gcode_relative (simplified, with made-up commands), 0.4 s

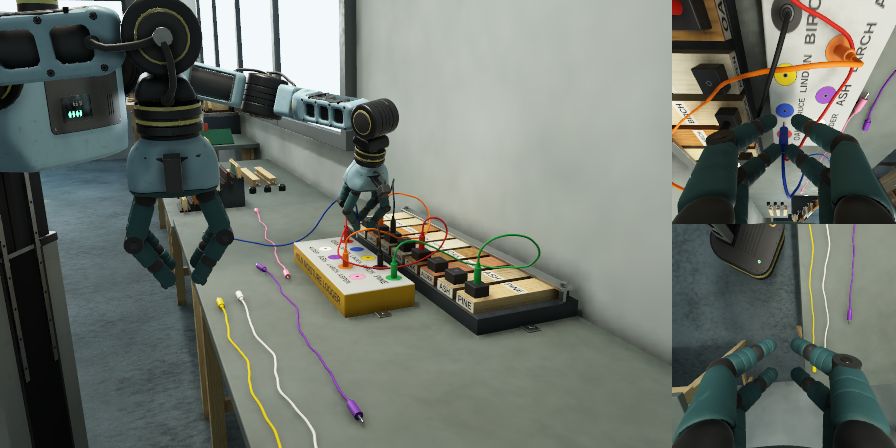R 442 -365 228, -4 8 -100, 91 42 0, 14, tips 19 -15 131, 19 15 131, -19 15 131, -19 -15 131. L 540 243 117, -16 28 -95, -86 -50 0, 14, tips 19 15 131, 19 -15 131, -19 -10 131, -19 8 130. Base. Camera 692 -868 419, -17 95 -27, 98 18 -2

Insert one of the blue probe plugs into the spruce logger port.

T1 G91 G1 X0.0 Y0.0 Z0.0 A0.0 B0.0 C0.0 S14.1
T2 G91 G1 X-0.2 Y-0.9 Z-5.3 A-0.2 B0.2 C0.2 S13.5
